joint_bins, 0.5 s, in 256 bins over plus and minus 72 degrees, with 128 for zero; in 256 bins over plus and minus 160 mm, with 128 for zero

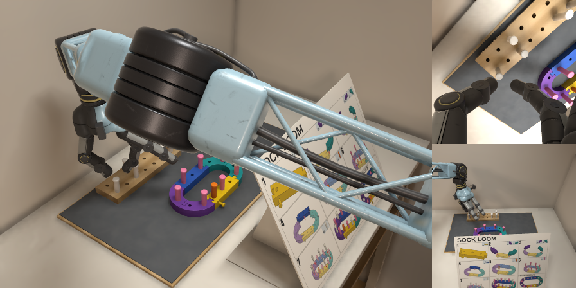R joints -21 74 -55 65 50 70 105, 886 -97 101, -10 -10 -99, -70 -70 14, 20, tips 0 -23 176, 30 124 158, 0 21 178, -30 124 157. Torso joints 554. Base. Camera 205 522 823, 45 -67 -59, -82 -57 2

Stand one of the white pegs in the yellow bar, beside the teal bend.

129 129 128 126 128 128 129 34 128 128 128 128 129 128 128 128 128 128 128 128 128 128 128 128
